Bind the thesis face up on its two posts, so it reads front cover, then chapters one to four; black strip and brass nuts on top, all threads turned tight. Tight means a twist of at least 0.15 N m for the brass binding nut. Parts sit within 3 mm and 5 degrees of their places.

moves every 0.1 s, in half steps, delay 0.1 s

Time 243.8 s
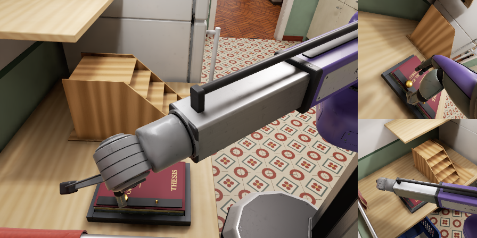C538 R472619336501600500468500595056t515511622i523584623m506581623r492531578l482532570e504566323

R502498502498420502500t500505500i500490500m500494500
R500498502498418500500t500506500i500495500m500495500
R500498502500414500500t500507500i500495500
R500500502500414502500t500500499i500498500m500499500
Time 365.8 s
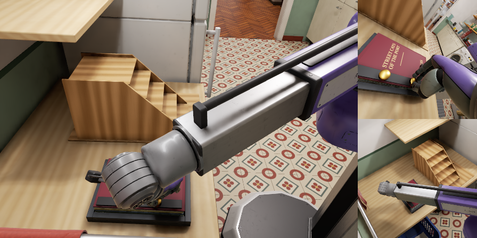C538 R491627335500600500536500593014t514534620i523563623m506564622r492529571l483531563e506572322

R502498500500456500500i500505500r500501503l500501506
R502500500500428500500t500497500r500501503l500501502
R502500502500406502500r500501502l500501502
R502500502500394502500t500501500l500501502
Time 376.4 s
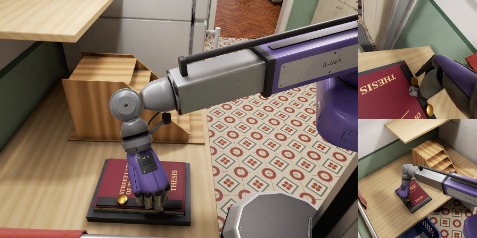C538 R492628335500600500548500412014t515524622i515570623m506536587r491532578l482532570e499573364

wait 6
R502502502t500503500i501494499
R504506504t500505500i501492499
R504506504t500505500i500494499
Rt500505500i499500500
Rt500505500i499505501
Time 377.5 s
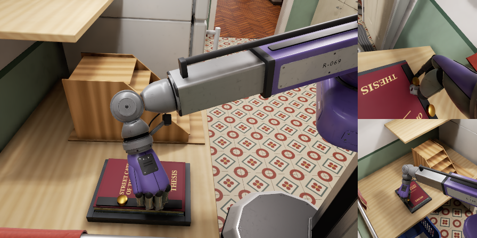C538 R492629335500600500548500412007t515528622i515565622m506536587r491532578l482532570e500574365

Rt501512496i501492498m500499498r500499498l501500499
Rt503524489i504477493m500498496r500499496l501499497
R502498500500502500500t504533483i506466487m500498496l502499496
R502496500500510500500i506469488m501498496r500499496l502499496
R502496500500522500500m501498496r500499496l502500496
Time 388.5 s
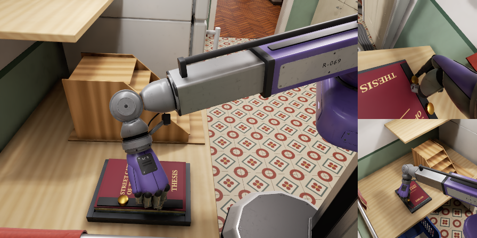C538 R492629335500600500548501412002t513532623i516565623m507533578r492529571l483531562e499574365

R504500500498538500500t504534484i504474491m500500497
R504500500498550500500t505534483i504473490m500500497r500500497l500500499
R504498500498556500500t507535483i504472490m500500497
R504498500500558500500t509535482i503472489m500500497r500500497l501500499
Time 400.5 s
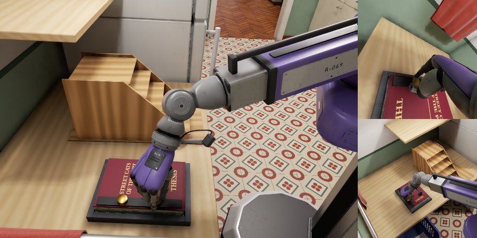C538 R492629335500600500452500412004t519530622i516564623m507533570r492528564l483531557e526573369

Rt499499499i500501500
Rt498494499i499504500m500500503r500500502l500500502
Rt497492500i499507500m500501508r500500503l500500505
Rt498495500m500500509r499501509l500500509
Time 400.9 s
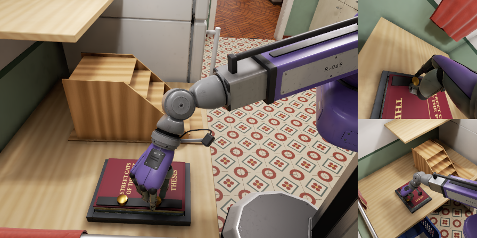C538 R492628335500600500451500413007t518528621i516567623m507533570r492529565l483531557e526573369

Rt498499500i499502500m499502510l500500505
Rm499502506l500501507
R502496500m499503505r500501503l500501506
Rt500501500m500501503r500501503l500500504
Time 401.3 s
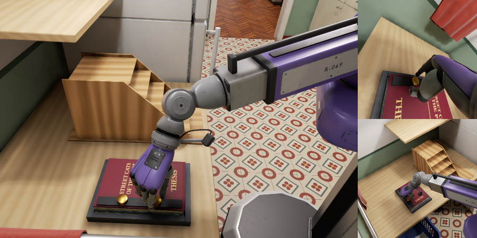C538 R492628335500600500452500413014t515523621i515571623m506534582r491530574l482531565e526573369

Rm500501503r500501502l500501504
Rm500501503r500501501
Rr500501501
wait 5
R500500502
hold
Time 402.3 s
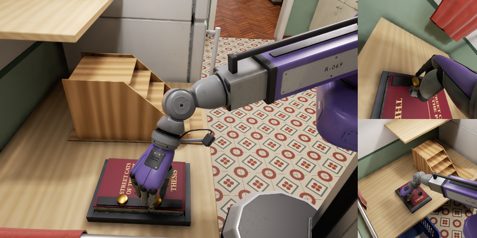C538 R492628335500600500452500413014t515524621i515571623m506536586r492532578l482532570e526573369

hold
hold
hold
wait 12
R502486502
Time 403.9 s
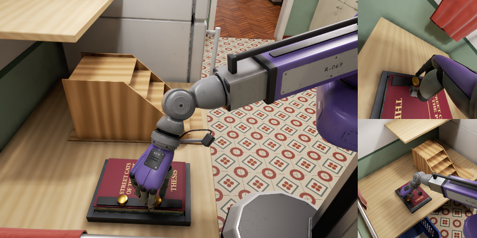C538 R492628335500600500452500413014t515524621i515571623m506536586r492532578l482532570e526573369

R500472502500498500500
R488470502500482500500
R476478500500466500500
R468490500500456500500
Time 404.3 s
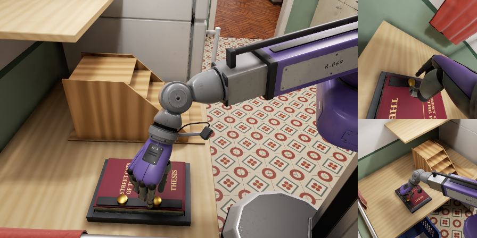C538 R491624335500600500459500409014t515524621i515571623m506536586r492532578l482532570e524570369

R466494500500452500500
R466496502500452500500
R466498502500454500500
R468500502500454500500
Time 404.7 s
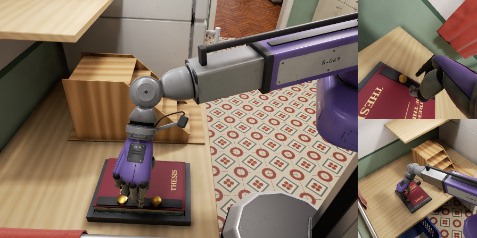C538 R484623335500600500490500400014t515524621i515571623m506536586r492532578l482532570e509569370

R468500500500454500500
R468498500500454500500
R468498502500454498500
R470502502500456498500
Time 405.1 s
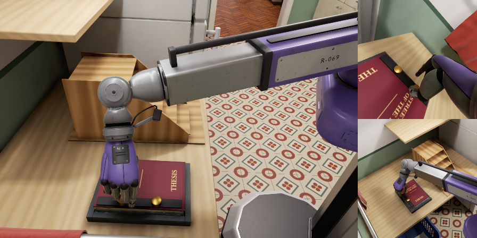C538 R477624335499600500522500403014t515524621i515571623m506536586r492532578l482532570e493569368

R474510502500462500500
R484520500500476500500
R494524500
R502516500
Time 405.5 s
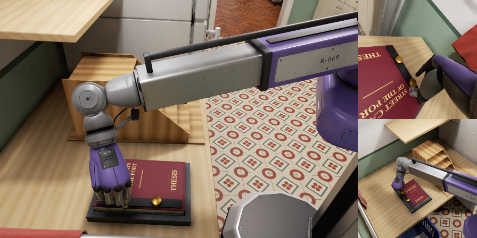C538 R472627335500600500544500410014t515524621i515571623m506536586r492532578l482532570e481572365

hold
hold
R502498502
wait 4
R502500502t500499500i500501500
R500502502t500503501i500497500
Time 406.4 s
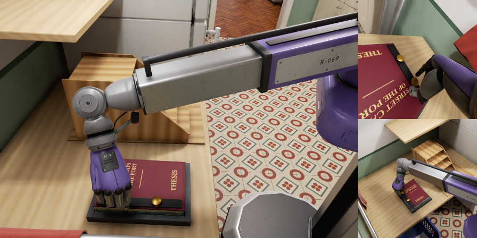C538 R472628335500600500543500410014t515524621i515571623m506536586r492532578l482532570e481574365

Ri500496500
Rt500504500
Rt500505500i501495500
Rt500505500i501495500
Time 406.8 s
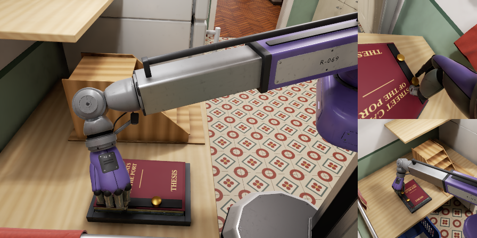C538 R472629335500600500543500410010t515527622i515568623m506536587r492532578l482532570e481574365

Rt499500500i501495499
Ri500495499
Rt501515495i502487497m500499499r500499498l501500499
Rt503529488i504475492m500498496r500499496l501499496
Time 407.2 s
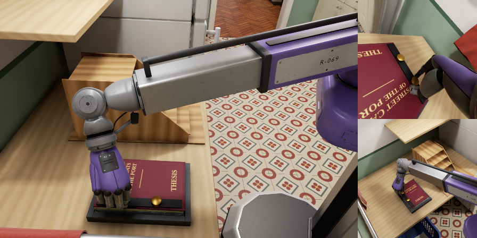C538 R472629335500600500543500410008t515527623i516564622m506536587r492532578l482532570e481574365

Rt504531487i505473491
Rt502522492i503481494m500498496r500499496l502499496
Rt502524490i504477492m500498496r500499496l502500496
Rt503529487i505474490m501499496r500499496l501500496
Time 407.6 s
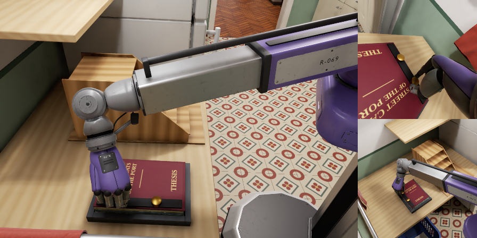C538 R472629335500600500543500410004t516529622i516562622m506534583r492531575l483531566e481574365

Rt503532485i505470488m501499496r500499496l501499496
Rt504535483i506467486m500499496r500499496l500499496
Rt504536482i507466485m500499496r500499496l500499496
Rm500499496r500499496
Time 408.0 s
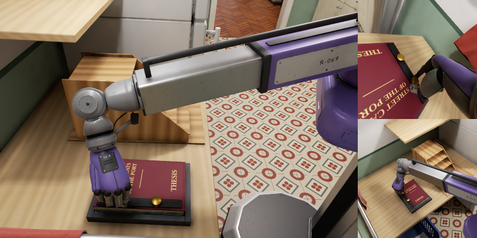C538 R472629335500600500543500410002t516530622i516562622m507533578r492529571l484531561e481574365

Rm500499496r500499496l500501498
R504496500m500500496r500500496
R504494500
hold
Rt505536481m500500498r500500497l501500500
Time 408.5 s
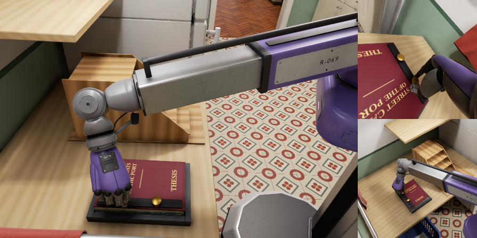C538 R472629335500600500543500410002t515530622i516562622m507532572r492529565l483531557e481574365

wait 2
R502496500500508500500
R502496500500520500500
R502494502500534502500
R502494502500542502500
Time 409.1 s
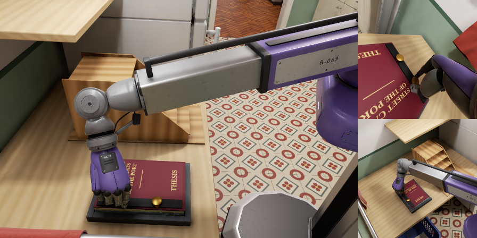C538 R472629335501600500538500407002t515530622i516562622m507532570r492528564l483531556e482574366

R502494500500548502500
R502494500500548500500
R502494500500542500500
R502494502500532502500t511535482l500500501
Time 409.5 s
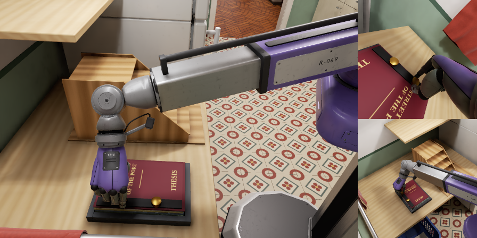C538 R472629335500600500508500400001t511531622i516561622m507532570r492528564l483531556e490574368

R502494502500518502500
hold
hold
hold
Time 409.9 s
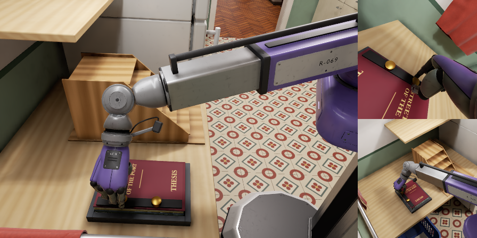C538 R472629335500600500493500400001t512530622i516561622m507532570r492528564l483531556e495574369

hold
hold
Rt511536481
hold
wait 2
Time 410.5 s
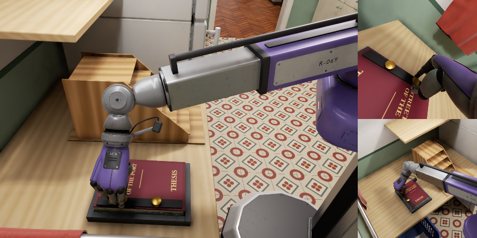C538 R472629335500600500493500400001t513530622i516561622m507532570r492528564l483531556e495574369

hold
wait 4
Rt512536481
hold
hold
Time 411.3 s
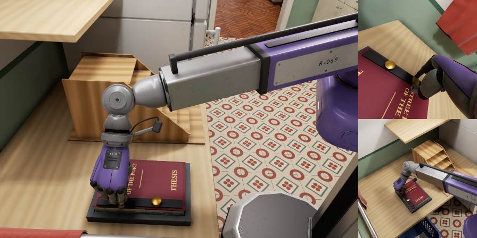C538 R472629335500600500493500400001t514530622i516561622m507532570r492528564l483531556e495574369

hold
R502494500500502500500t505535481
R502494500500510500500
R502494502500520500500
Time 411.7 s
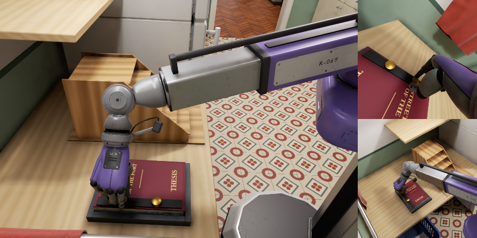C538 R472629335500600500492500400001t520531622i516561622m507532570r492528564l483531556e495574369

R502494502500532500500
R502494502500540502500t503535482
R502494500500540502500
R502494500500532500500
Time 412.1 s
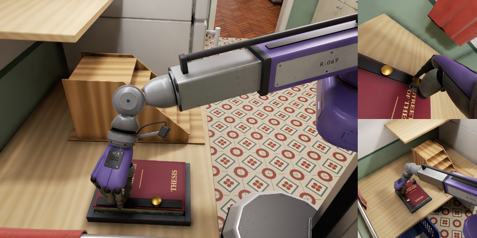C538 R472629335500600500470500405001t519531622i516561622m507532570r492528564l483531556e500574369

R500494502500520500500
R500494502
hold
hold
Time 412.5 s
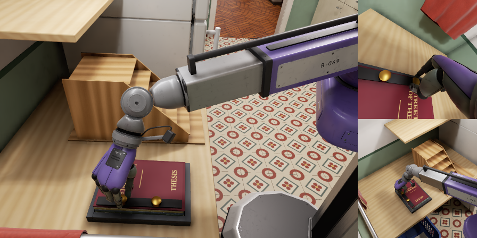C538 R472629335500600500459500409001t517531622i516561622m507532570r492528564l483531556e504574369

hold
hold
Rt504535482
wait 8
Rt502522491i504479493r500500499
R500492502t500504499i500496499r500500499l500500501
Rt500499500i499500500r499500500l500500499
R502494502500496500500i499501500r499500500l501500500
R502496502500470500500t500500499i499500500r501500500l501500500
